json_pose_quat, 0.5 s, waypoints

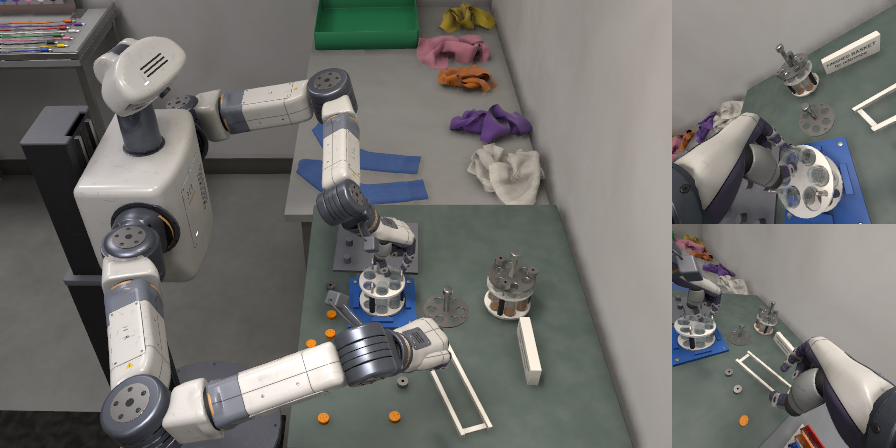R 559 -376 183, 0 30 -95, 82 55 18, 21, tips 15 22 125, 15 71 126, 7 44 74, -10 40 66, -22 39 59. L 536 -80 93, 0 0 -100, -93 -37 -1, 10, tips 16 -29 124, 15 -63 126, 6 -45 63, -10 -43 56, -22 -42 51. Camera 495 -1082 1069, -6 76 -65, 100 4 -4
{"right": {"position": [0.559, -0.376, 0.183], "rotation": [0.069, -0.456, -0.876, -0.137], "gripper": 0.021, "thumb": [0.015, 0.022, 0.125], "index": [0.015, 0.071, 0.126], "middle": [0.007, 0.044, 0.074], "ring": [-0.010, 0.040, 0.066], "little": [-0.022, 0.039, 0.059]}, "left": {"position": [0.536, -0.080, 0.093], "rotation": [0.003, -0.829, 0.560, -0.001], "gripper": 0.010, "thumb": [0.016, -0.029, 0.124], "index": [0.015, -0.063, 0.126], "middle": [0.006, -0.045, 0.063], "ring": [-0.010, -0.043, 0.056], "little": [-0.022, -0.042, 0.051]}}

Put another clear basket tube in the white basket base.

{"right": {"position": [0.558, -0.375, 0.184], "rotation": [0.068, -0.458, -0.876, -0.135], "gripper": 0.020, "thumb": [0.015, 0.022, 0.124], "little": [-0.021, 0.039, 0.059]}, "left": {"position": [0.536, -0.080, 0.092], "rotation": [-0.001, -0.828, 0.560, 0.001], "gripper": 0.000, "thumb": [0.017, -0.035, 0.123], "index": [0.016, -0.056, 0.124], "ring": [-0.010, -0.042, 0.056], "little": [-0.021, -0.042, 0.051]}}
